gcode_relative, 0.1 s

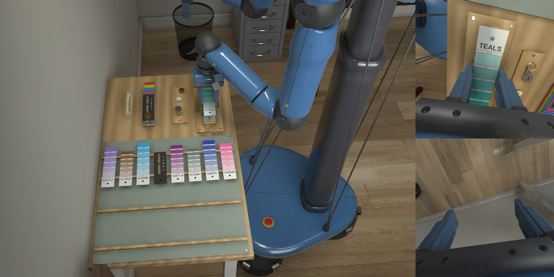R 448 -455 93, 0 0 -100, 0 100 0, 94. L 335 25 68, 0 1 -100, 99 14 0, 38. Base. Camera 260 1079 1121, 5 -64 -77, -100 -6 -1

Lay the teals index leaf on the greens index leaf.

T2 G91 G1 X0.3 Y-1.5 Z0.3 A0.0 B0.0 C0.0 S33.8
